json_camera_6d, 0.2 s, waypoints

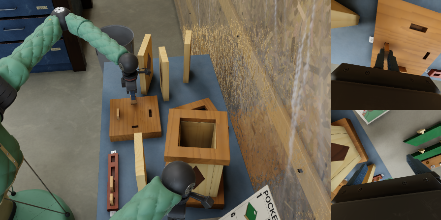R 37 316 954, 2 68 73, -12 73 -68, 110. L -158 -67 1544, 2 68 73, 11 73 -68, 11. Camera 1175, -2 -68 -73
{"right": {"position": [0.037, 0.316, 0.954], "rotation": [0.992, 0.079, -0.095, -0.122, 0.726, -0.676], "gripper": 0.110}, "left": {"position": [-0.158, -0.067, 1.544], "rotation": [0.994, -0.093, 0.055, 0.105, 0.726, -0.680], "gripper": 0.011}}

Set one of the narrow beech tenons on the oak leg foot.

{"right": {"position": [0.037, 0.316, 0.954], "rotation": [0.992, 0.078, -0.095, -0.122, 0.727, -0.676], "gripper": 0.110}, "left": {"position": [-0.158, -0.062, 1.550], "rotation": [0.994, -0.093, 0.055, 0.105, 0.726, -0.680], "gripper": 0.000}}
